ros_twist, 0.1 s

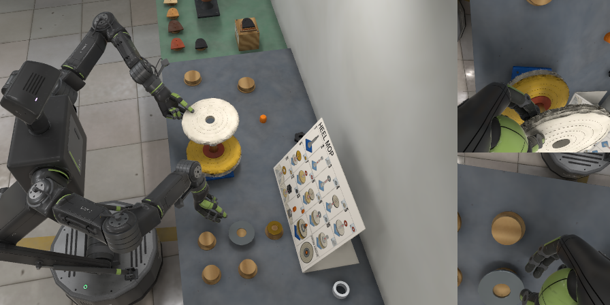R 553 -269 875, 72 -44 -54, -46 28 -84, 23, tips 15 28 124, 24 66 125, 6 66 126, -10 41 66, -22 39 59. L 503 81 1020, 76 -65 -6, 5 -4 100, 10, tips 14 -34 123, 24 -59 124, 7 -60 124, -11 -43 56, -22 -42 51. Base. Camera 498 -975 2182, 7 59 -80, 99 -15 -2

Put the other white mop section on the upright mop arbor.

right_twist: {linear: {x: 0.006, y: -0.032, z: -0.091}, angular: {x: 0.00, y: 0.01, z: -0.19}}
right_gripper: {position: 0.023}
right_thumb: {thumb_x: 0.000, thumb_y: 0.000, thumb_z: 0.000}
right_index: {index_x: 0.000, index_y: 0.000, index_z: 0.000}
right_middle: {middle_x: 0.000, middle_y: 0.000, middle_z: 0.000}
right_ring: {ring_x: 0.000, ring_y: 0.000, ring_z: 0.000}
right_little: {little_x: 0.000, little_y: 0.000, little_z: 0.000}
left_twist: {linear: {x: 0.013, y: -0.095, z: -0.002}, angular: {x: -0.01, y: -0.02, z: -0.28}}
left_gripper: {position: 0.000}
left_thumb: {thumb_x: 0.005, thumb_y: -0.015, thumb_z: -0.006}
left_index: {index_x: -0.007, index_y: 0.012, index_z: -0.001}
left_middle: {middle_x: 0.000, middle_y: 0.000, middle_z: 0.000}
left_ring: {ring_x: 0.000, ring_y: 0.000, ring_z: 0.000}
left_little: {little_x: 0.000, little_y: 0.000, little_z: 0.000}
cmd_vel: {linear: {x: 0.000, y: 0.000}, angular: {z: 0.00}}
